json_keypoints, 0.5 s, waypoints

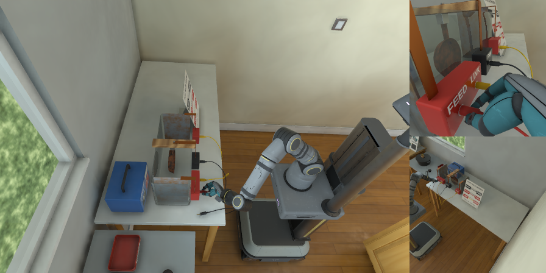R 559 109 898, 74 0 -67, 0 -100 0, 0, tips 13 32 103, 13 51 105, 6 38 53. Base. Camera 627 629 1906, -6 -65 -76, -100 1 7
{"arm": {"points": [469.9, 109.0, 978.1, 559.2, 119.0, 897.9, 559.1, 98.9, 897.9], "thumb": [12.5, 31.6, 102.8], "index": [13.1, 50.9, 104.8], "middle": [5.6, 37.8, 52.7]}, "base": [0.0, 0.0, 0.000]}

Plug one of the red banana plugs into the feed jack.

{"arm": {"points": [470.3, 109.6, 979.1, 559.1, 121.2, 898.3, 559.0, 96.4, 898.4], "thumb": [12.0, 28.1, 102.4], "index": [12.7, 54.6, 104.8]}, "base": [0.1, 0.4, 0.000]}
